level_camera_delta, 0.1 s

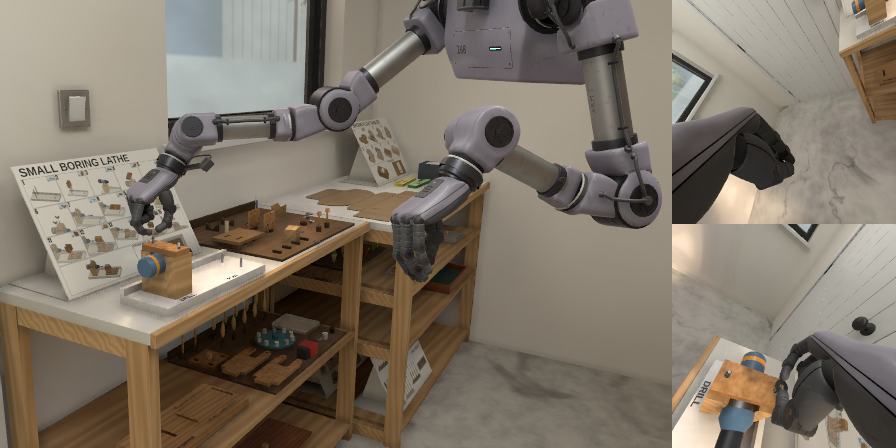R -368 353 1223, 1 100 0, -68 1 -74, 5, tips 16 31 109, 22 59 109, 5 44 65, -12 41 58, -27 39 52. L 132 280 836, 8 99 -15, 96 -4 27, 0, tips 15 -41 124, 21 -51 125, 5 -50 125, -11 -51 122, -29 -52 109. Base. Camera 493, 1 25 97, 100 -4 0

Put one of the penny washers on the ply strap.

R499502500501500500495t501505498i500496498m500500501r500500500l500500500 Lt500497498i500503499m500501500r500500500l500500500 B500500500
